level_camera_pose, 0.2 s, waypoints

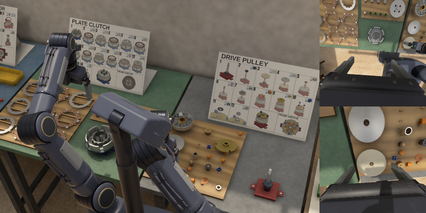R -73 1367 1112, 1 100 0, 92 -1 -39, 110. L -374 1076 1199, 0 100 0, 93 0 -37, 110. Base. Camera 1432, -4 70 72, 100 6 0
R482842528501600500592499461110 L407769550500600500593500463110 B500500500

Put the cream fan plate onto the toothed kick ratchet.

R481843528500600500592500462110
